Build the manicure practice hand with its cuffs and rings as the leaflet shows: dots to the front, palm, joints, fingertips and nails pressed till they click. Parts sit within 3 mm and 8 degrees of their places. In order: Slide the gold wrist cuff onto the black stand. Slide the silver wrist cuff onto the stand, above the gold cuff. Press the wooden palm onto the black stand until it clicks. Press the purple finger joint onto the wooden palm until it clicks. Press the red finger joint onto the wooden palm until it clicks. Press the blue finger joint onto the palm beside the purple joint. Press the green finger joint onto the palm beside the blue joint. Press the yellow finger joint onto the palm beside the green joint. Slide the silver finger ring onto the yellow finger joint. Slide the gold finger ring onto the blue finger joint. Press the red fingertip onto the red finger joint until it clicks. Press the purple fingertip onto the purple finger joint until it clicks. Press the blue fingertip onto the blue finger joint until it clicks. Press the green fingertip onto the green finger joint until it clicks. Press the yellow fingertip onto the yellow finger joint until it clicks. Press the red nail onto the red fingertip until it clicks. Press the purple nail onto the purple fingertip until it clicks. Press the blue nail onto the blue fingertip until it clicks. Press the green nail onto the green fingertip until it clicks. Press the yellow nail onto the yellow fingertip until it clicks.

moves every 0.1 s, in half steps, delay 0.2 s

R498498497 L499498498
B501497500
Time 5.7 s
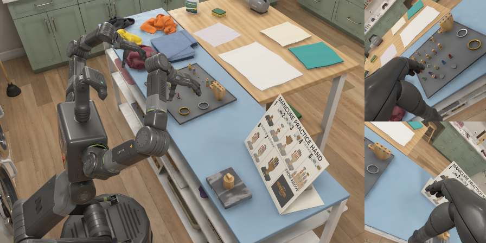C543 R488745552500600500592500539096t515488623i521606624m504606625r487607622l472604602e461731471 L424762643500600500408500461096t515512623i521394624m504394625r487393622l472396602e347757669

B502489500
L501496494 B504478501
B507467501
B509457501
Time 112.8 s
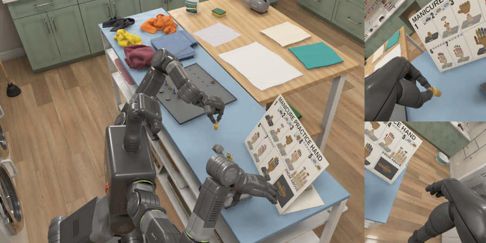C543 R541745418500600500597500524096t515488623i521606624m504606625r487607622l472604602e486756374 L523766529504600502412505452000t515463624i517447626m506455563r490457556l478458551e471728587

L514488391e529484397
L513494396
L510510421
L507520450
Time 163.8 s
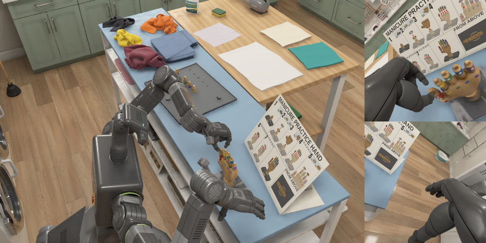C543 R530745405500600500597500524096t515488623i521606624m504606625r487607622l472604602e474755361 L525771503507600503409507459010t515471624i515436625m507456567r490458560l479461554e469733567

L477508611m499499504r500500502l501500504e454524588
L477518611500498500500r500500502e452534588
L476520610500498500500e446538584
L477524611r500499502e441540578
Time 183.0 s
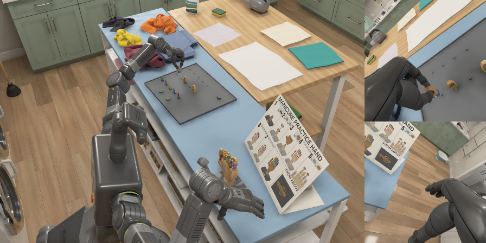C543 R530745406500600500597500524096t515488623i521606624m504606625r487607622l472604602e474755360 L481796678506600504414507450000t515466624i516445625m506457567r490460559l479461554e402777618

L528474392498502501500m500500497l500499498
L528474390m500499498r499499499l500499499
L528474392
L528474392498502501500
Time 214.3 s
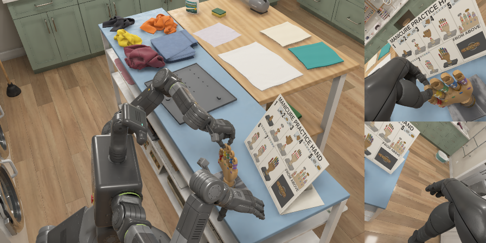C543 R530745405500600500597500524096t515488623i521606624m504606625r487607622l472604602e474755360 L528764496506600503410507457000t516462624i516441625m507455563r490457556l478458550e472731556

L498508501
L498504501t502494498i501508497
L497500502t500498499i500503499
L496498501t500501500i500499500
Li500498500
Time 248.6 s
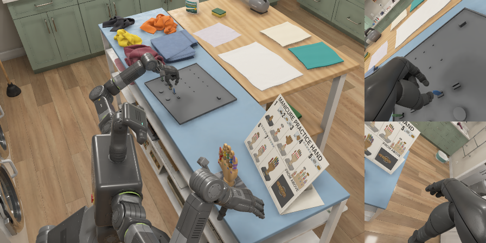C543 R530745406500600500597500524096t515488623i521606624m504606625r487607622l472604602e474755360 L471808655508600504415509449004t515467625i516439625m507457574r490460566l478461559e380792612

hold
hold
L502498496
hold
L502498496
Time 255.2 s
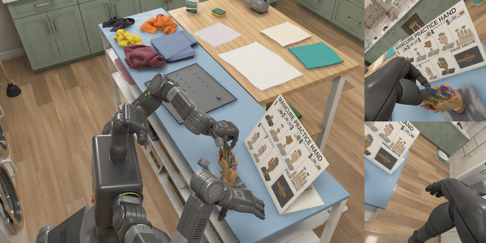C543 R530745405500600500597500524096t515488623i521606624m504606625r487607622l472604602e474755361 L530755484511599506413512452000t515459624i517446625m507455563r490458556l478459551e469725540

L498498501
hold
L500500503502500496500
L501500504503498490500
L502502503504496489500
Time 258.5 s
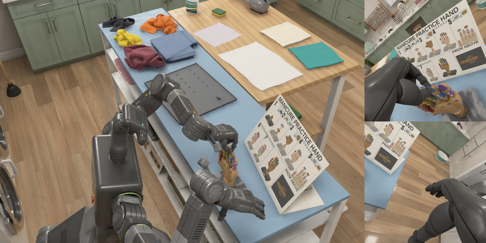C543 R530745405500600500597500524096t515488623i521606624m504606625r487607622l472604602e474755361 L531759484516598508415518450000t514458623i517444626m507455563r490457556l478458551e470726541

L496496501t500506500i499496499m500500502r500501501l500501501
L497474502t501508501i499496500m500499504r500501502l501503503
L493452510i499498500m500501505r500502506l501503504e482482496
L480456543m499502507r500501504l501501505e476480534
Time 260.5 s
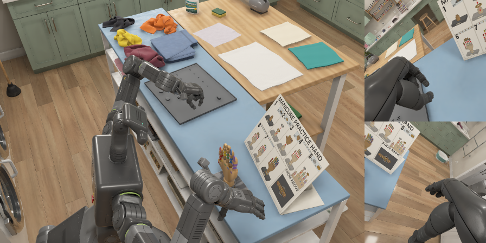C543 R530745406500600500597500524096t515488623i521606624m504606625r487607622l472604602e474755360 L500768565513599506415515449004t515467624i516440625m506457574r490460566l479461559e427749610

L459526605e419574530
L458524606
L457524604501498502500
L458522603
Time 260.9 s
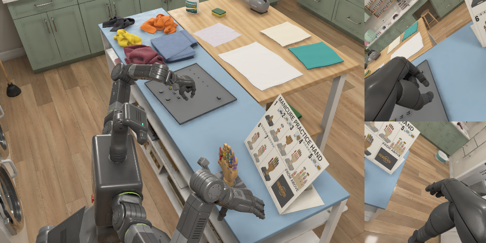C543 R530745406500600500597500524096t515488623i521606624m504606625r487607622l472604602e474756361 L491774588512599506415513449004t515467624i516440625m506457574r490460566l479461559e409766617

L460524602498500501500
L459524605498500501500
L458524606
L458524603501498502500
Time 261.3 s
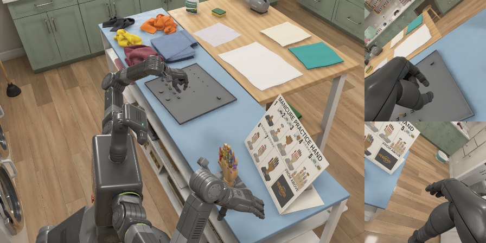C543 R530745406500600500597500524096t515488623i521606624m504606625r487607622l472604602e474756361 L482779610511599505415512449004t515467624i516440625m506457574r490460566l479461559e395780617

L459526605
L459526605
L459524605501500502500e476530488
L458524606e484526492
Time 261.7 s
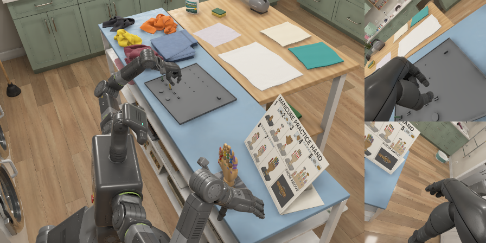C543 R530745406500600500597500524096t515488623i521606624m504606625r487607622l472604602e474756361 L474785632510599505415511448004t515467624i516440625m506457574r490460566l479461559e386787615

L460524602
L459526605498498501500
L461524603
L461526603501498502500
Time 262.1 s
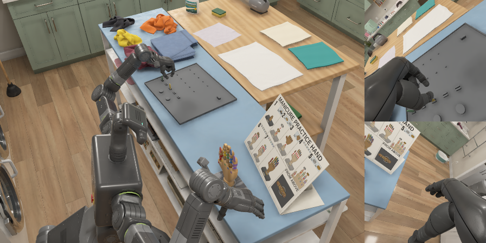C543 R530745406500600500597500524096t515488623i521606624m504606625r487607622l472604602e474755360 L465791655509599504415510448004t515467624i516440625m506457574r490460566l479461559e383791614

L461530601
L463540597501500502500e512494503
L468550586e516498505
L476554561e507502502
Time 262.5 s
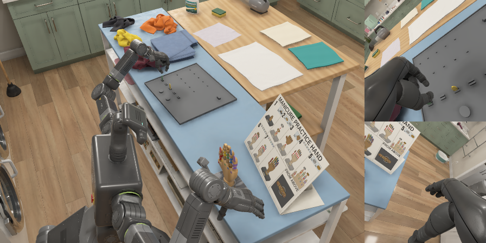C543 R530745406500600500597500524096t515488623i521606624m504606625r487607622l472604602e474755360 L457797674509600504415509447004t515467624i516440625m506457574r490460566l479461559e384790614

L487550535
L494530512
L498508501
hold
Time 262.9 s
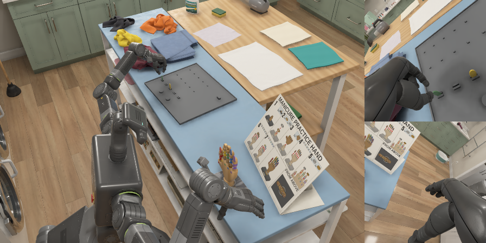C543 R530744406500600500597500524096t515488623i521606624m504606625r487607622l472604602e474755360 L453808686508600504415509448004t515467624i516440625m506457574r490460566l479461559e385790615

hold
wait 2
L502498496
L502496493
hold
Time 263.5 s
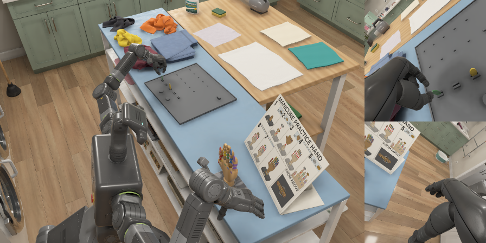C543 R530744406500600500597500524096t515488623i521606624m504606625r487607622l472604602e474755360 L453808686508600504415509448004t515467624i516440625m506457574r490460566l479461559e385790614

hold
hold
L500506500
L500516500500502500500
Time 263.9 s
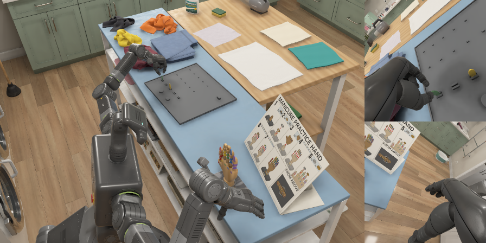C543 R530745406500600500597500524096t515488623i521606624m504606625r487607622l472604602e474755360 L453808685508600504415509448004t515467624i516440625m506457574r490460566l479461559e385790614

L499520498
L499516498t500498500i500502500
L499510498t500495500i500504500
L499506498i501504500
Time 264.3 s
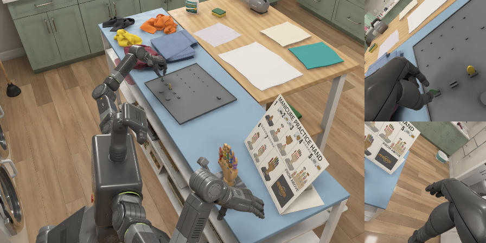C543 R530745406500600500597500524096t515488623i521606624m504606625r487607622l472604602e474755360 L453812685508600504415509448004t515467624i516440625m506457574r490460566l479461559e384791614

Lt500496500i501505500
Lt500496500i501505500
Lt500496500i500505500
Lt500499500i500503500
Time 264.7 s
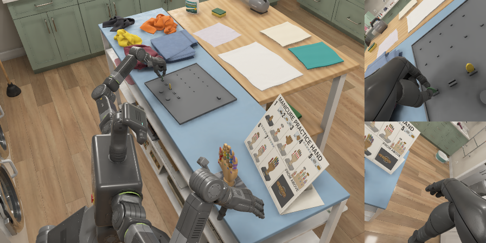C543 R530744406500600500597500524096t515488623i521606624m504606625r487607622l472604602e474755360 L453813685508600504415509448000t515461624i517446626m506457574r490460566l479461559e384791614

Lt501496498i501505498m500500499
L502494499t501492497i502509496m500500497r500500497l500500498
L502478496t501488495i502510495
L503458490t501489496m500500497r500500497l501500497
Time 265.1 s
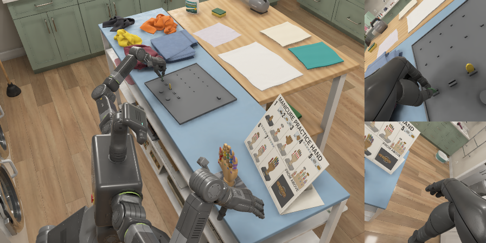C543 R530745406500600500597500524096t515488623i521606624m504606625r487607622l472604602e474755360 L453813685508600504415509448000t515461624i517448625m506457573r490460565l479461559e384791614

L512438466i501510496m500500497r500500497
L522430440m500500497l501499498
L532436417m500500497r500500497l500500498
L537448403
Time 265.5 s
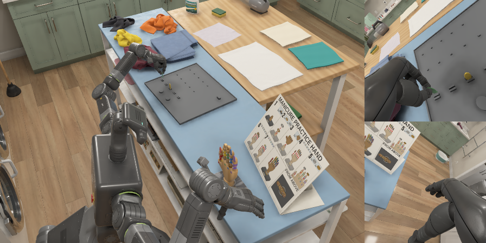C543 R530744406500600500597500524096t515488623i521606624m504606625r487607622l472604602e474755360 L455802679508600504415509448000t515460624i516447625m506457569r490460561l479460556e384790614

L537458398500502500500m500500497r500499497l500500498e495510496
L538464395e499510498
L538468395499500498500m500500497r500499498l500499498e503502500
L539468394e508494504
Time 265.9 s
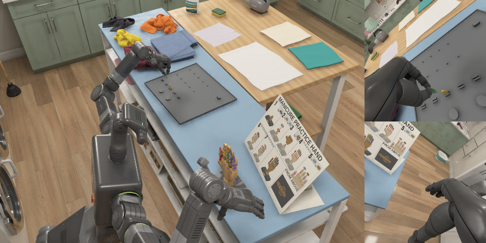C543 R530745406500600500597500524096t515488623i521606624m504606625r487607622l472604602e474756360 L463793658508600505415510449000t515460624i516447625m507456566r490459558l479460553e383792613

L539466394
L539468394500502500500m500499499r499499499l500499499
L539466394
L538470395
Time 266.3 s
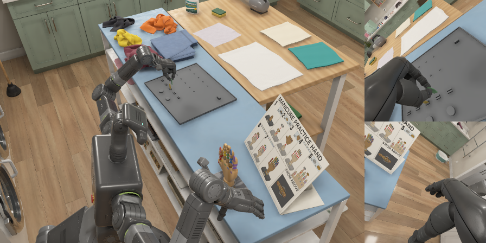C543 R530745406500600500597500524096t515488623i521606624m504606625r487607622l472604602e474756361 L472786636509599506415511449000t515460624i516447625m507456564r490459557l478459552e385789615

L539468397499500498500m500499499r500498499
L541468395
L539468397
L539468394500502500500e559442505
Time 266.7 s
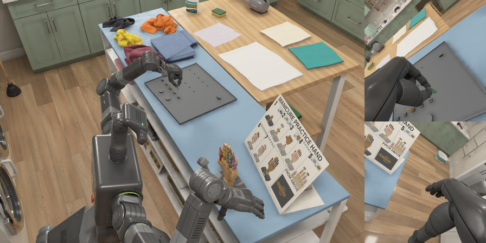C543 R530745406500600500597500524096t515488623i521606624m504606625r487607622l472604602e474755361 L480780614510599506415512449000t515460624i516447625m507455563r490457556l478458551e393781617

L538468395e561434501
L536468396
L537468398499500498500
L537468398
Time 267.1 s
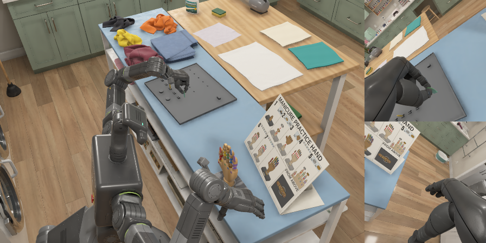C543 R530745406500600500597500524096t515488623i521606624m504606625r487607622l472604602e474755360 L489774592510599506415512449000t515460624i516447625m507455563r490457556l478458551e407767617

L538468395e578424473
L538468395e579420462
L538466395e579422452
L538468395500502497500e578430445
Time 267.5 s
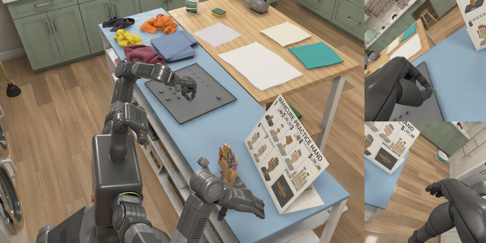C543 R530745406500600500597500524096t515488623i521606624m504606625r487607622l472604602e474755360 L497767570511599506415512449000t515460624i516447625m507455563r490457556l478458551e424751612

L537468398e575434437
L536466396e573436428
L535468398e569444422
L536468396e564448416
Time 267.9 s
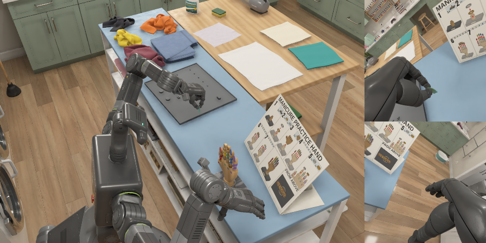C543 R530745406500600500597500524096t515488623i521606624m504606625r487607622l472604602e474755360 L506761548511599507415513450000t515460624i516447625m507455563r490457556l478458551e440737599

L537468398
L536466399500500497500
L536468399
L534470400e541470403
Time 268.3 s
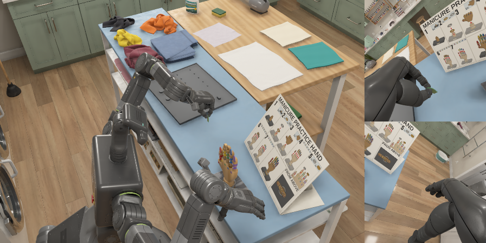C543 R530745405500600500597500524096t515488623i521606624m504606625r487607622l472604602e474755360 L514754526512599507415514450000t515460624i516447625m507455563r490457556l478458551e453727580

L537472401e536474399
L536472399500502497500e531482396
L536480399e529492394
L532494404e527500398
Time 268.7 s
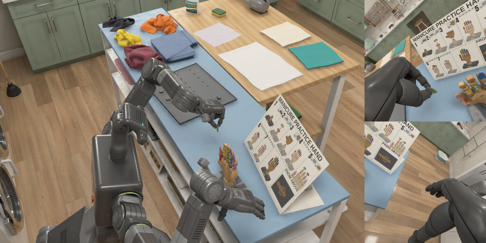C543 R530745405500600500597500524096t515488623i521606624m504606625r487607622l472604602e474755360 L523748504512599507414514450000t515460624i516447625m507455563r490457556l478458551e461721558

L523518434
L511536469
L501528494
hold
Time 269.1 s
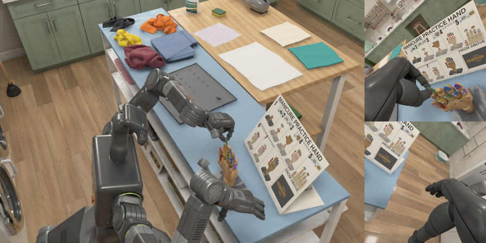C543 R530745405500600500597500524096t515488623i521606624m504606625r487607622l472604602e474755361 L528750489512599508414515450000t515460624i516447625m507455563r490457556l478458551e465722544

L497498502499500498500
hold
hold
hold
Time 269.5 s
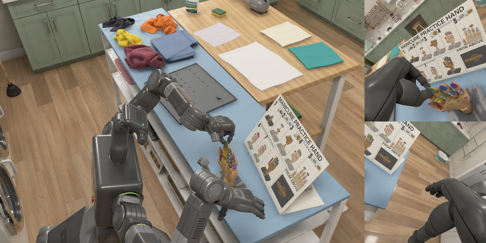C543 R530745405500600500597500524096t515488623i521606624m504606625r487607622l472604602e474755361 L528753489513599507414515450000t515460624i516447625m507455563r490457556l478458551e467723544

L496498505
L495498506
hold
hold
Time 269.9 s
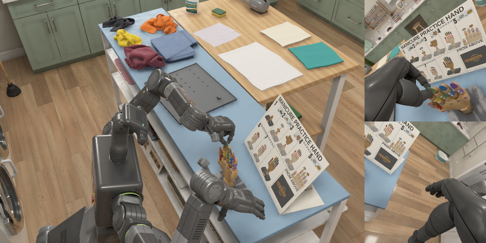C543 R530745405500600500597500524096t515488623i521606624m504606625r487607622l472604602e474755361 L528753489513599507414515451000t515460624i516447625m507455563r490457556l478458551e467723545

hold
L500500503500498500500
L502502506500496497500
L502504506
L498504504
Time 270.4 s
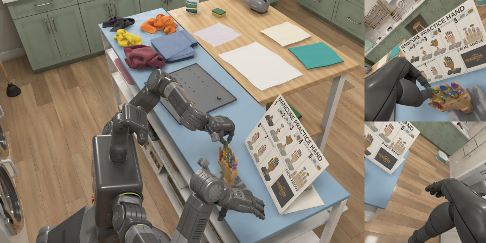C543 R530745405500600500597500524096t515488623i521606624m504606625r487607622l472604602e474755361 L529753490514599507415516449000t515460624i516447625m507455563r490457556l478458551e467723545

L497504502
L497506502
L497508502
L497508502
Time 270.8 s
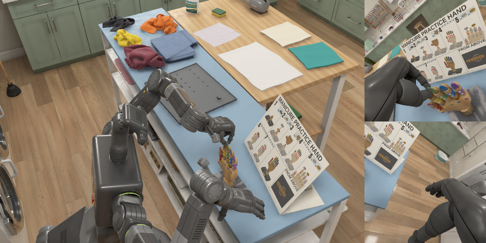C543 R530745405500600500597500524096t515488623i521606624m504606625r487607622l472604602e474755361 L529755490514599507415516449000t515460624i516447625m507455563r490457556l478458551e467724545

L498506501
L498502501
hold
hold
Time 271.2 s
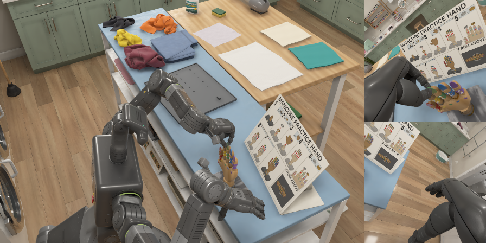C543 R530745405500600500597500524096t515488623i521606624m504606625r487607622l472604602e474755361 L529756490514599508415516449000t515460624i516447625m507455563r490457556l478458551e468724546

L496504501t503481492i504520491m500501501r500501501l501500501
L497510502t505468484i507532481m500501502
L498512501t506463479i508537476m500500501
L498514501l500500499
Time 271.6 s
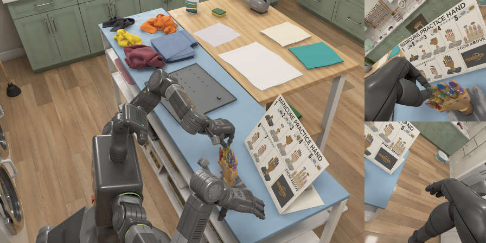C543 R530745405500600500597500524096t515488623i521606624m504606625r487607622l472604602e474755361 L529757490515599507416516449000t515459623i517448625m507455564r490458557l479459552e468724546

L498516501i508537475m500500499r500499499
L498518501m500500499
hold
L501516502
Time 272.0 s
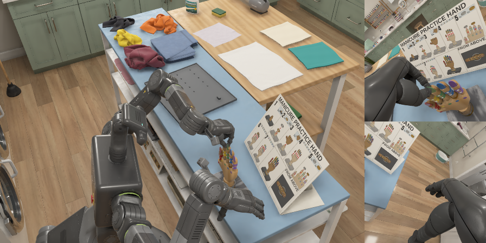C543 R530745405500600500597500524096t515488623i521606624m504606625r487607622l472604602e474755361 L528758490515599507416517449000t515457623i517447625m507455563r490457556l478459551e468725546

hold
hold
L498510501
L498504501t505473486i506530483
L498502501t502490497i502511496
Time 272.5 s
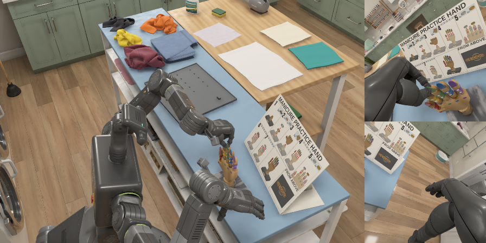C543 R530745405500600500597500524096t515488623i521606624m504606625r487607622l472604602e474755361 L528758490515599507416517449000t515457623i517447625m507455563r490457556l478459551e468725546

L497500502t500501500i500499500
Li500499500
Lt500501499i500499499
Lt500502500i500498500
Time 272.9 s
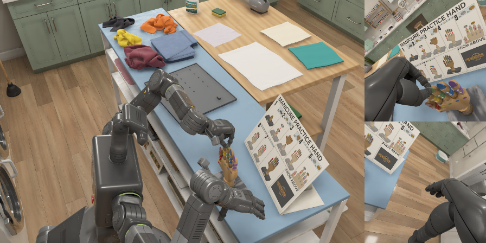C543 R530745405500600500597500524096t515488623i521606624m504606625r487607622l472604602e474755361 L529757490515599507416516449000t515459624i517446626m507455563r490457556l478459551e468725546

L496496501t500505500i499495500m500500502r500501501l500501501
L497474502t500507501i498494500m500499504r500500503l501503503
L495454509i499496500m500501507r500502506l501502505e484484492
L482458542m500501504r500501503e476482528
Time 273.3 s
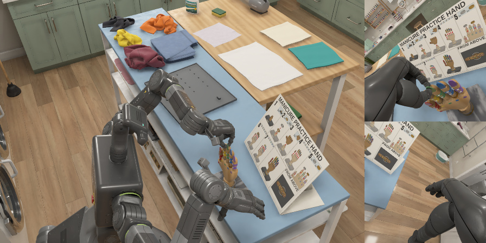C543 R530745405500600500597500524096t515488623i521606624m504606625r487607622l472604602e474755361 L528757490514599508415516449000t514463623i516442625m507455564r490457557l478459551e468724546

L470478579m500502505r500503504l500500502e474490571
L463500602498500501500m500501504r500502504l500500502e473502596
L460516609e470512602
L461524606500498503500m499500502l500500502e466520600
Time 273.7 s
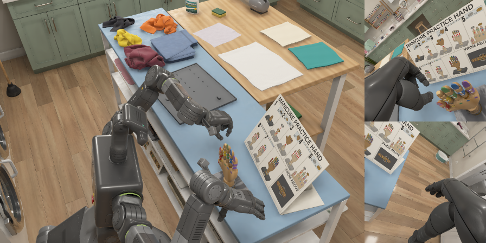C543 R530745405500600500597500524096t515488623i521606624m504606625r487607622l472604602e474755361 L524751501514599508416516449004t514467624i516439625m507457571r490460562l479461556e462722558

L461528603500498503500r500499501e463526597
L461528603r500499501l500500502e458530596
L461528603e452536592
L459530605500500503500e449542588
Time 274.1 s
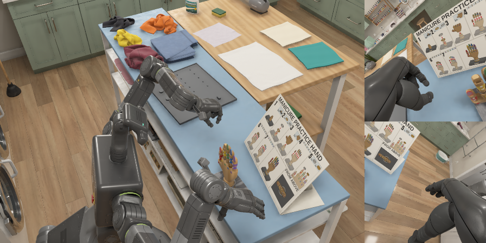C543 R530745405500600500597500524096t515488623i521606624m504606625r487607622l472604602e474755360 L517756523513599507416515448004t515467624i516439625m506457574r490460565l478461558e454727580

L462530605e444548584
L462528605e437552579
L461528603e432556573
L461528603e429562568
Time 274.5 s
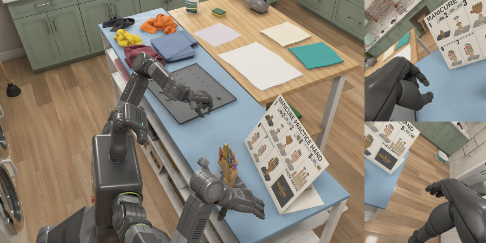C543 R530745406500600500597500524096t515488623i521606624m504606625r487607622l472604602e474755360 L509763545512599506415514448004t515467624i516439625m506457574r490460566l478461559e441737598

L459528605500500503500e425566560
L461530603e424568551
L461530603e422570543
L463528602
